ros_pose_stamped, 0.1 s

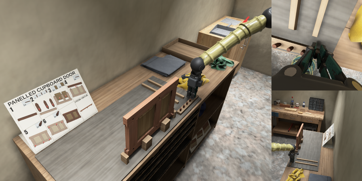R 741 -338 54, 0 0 -100, -32 -95 0, 14. Base. Camera 680 794 918, 30 -73 -61, -93 -38 0
pose: {position: {x: 0.7411, y: -0.3379, z: 0.0540}, orientation: {x: -0.987, y: 0.161, z: 0.001, w: 0.001}}
gripper: {position: 0.0137}
base: {forward: 0.0000, left: 0.0000, turn_left: 0.000}

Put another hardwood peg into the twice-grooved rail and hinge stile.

pose: {position: {x: 0.7409, y: -0.3380, z: 0.0542}, orientation: {x: -0.987, y: 0.161, z: 0.001, w: 0.001}}
gripper: {position: 0.0000}
